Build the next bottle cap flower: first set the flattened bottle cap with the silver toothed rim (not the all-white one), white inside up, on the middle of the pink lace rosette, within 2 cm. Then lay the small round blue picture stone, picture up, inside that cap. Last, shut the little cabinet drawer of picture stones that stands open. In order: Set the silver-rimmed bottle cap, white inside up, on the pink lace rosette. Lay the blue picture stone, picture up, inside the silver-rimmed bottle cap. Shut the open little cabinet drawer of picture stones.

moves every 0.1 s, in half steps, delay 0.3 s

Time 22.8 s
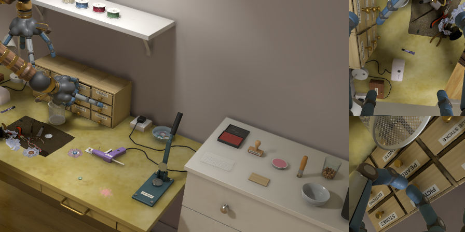C532 R422761697539559571528419552003t500489663i643500660m500511663r355500658e324647621 L370718697500600500542500409195t500610679i610500679m500390679r390500679e269673703

R478494463t500491500m500514503
R472486448t500486500m501512498
R467472438t500484500m500512497e447488502
R465462435t500485501m500510498e445480505
R470458446m500507500e451480506
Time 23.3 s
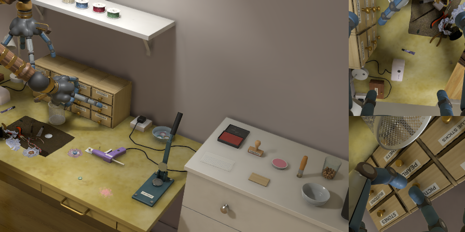C532 R421760694539559571528419552016t500485663i644500660m499520666r355500658e321647621 L370718697500600500542500409195t500610679i610500679m500390679r390500679e269673703

R477460457e463482506
R485468470e475484505
R492480481e488490503
R495490491e496496502
hold
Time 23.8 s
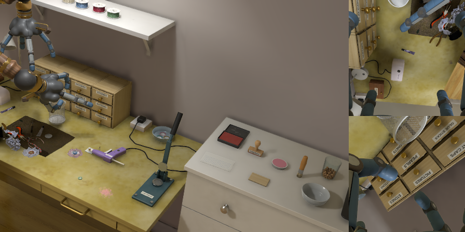C532 R412751679539559571528419552049t500466664i643500660m500534664r355500658e306642622 L370718697500600500542500409195t500610679i610500679m500390679r390500679e270673703

hold
R498498498
hold
hold
hold
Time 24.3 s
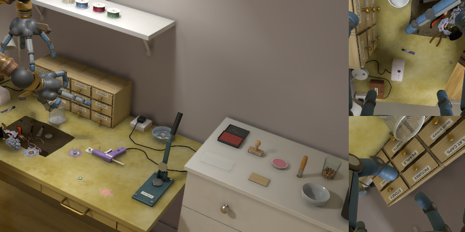C532 R411748677539559571528419552050t500465664i643500660m500534664r355500658e304640622 L370718697500600500542500409195t500610679i610500679m500390679r390500679e270673703

hold
hold
hold
hold
hold
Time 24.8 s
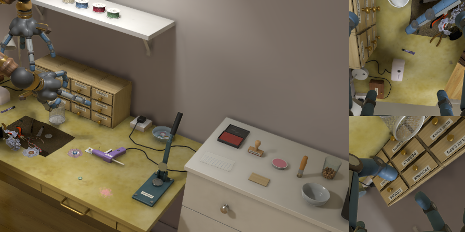C532 R411748677539559571528419552050t500465664i643500660m500534664r355500658e304640622 L370718697500600500542500409195t500610679i610500679m500390679r390500679e270673703

done
